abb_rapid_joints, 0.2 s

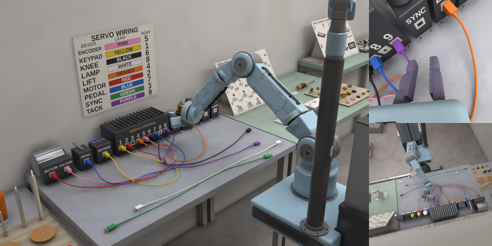R joints 3 51 19 94 84 -46 137, 741 27 888, 68 -34 -64, -45 -89 0, 21. Torso joints 501. Base. Camera -606 1179 1705, 69 -59 -41, -66 -75 -3
MoveAbsJ [2.9,51.0,19.4,94.0,84.1,-45.9,136.6], vmax, fine, tool0;
g_MoveTo 20.8;
Set_torso [501.0];
Set_base [0.0,0.0,0.0];

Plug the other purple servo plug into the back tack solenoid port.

MoveAbsJ [3.3,50.7,19.5,94.6,83.0,-45.5,136.9], vmax, fine, tool0;
g_MoveTo 24.8;
Set_base [0.0,-0.1,0.0];
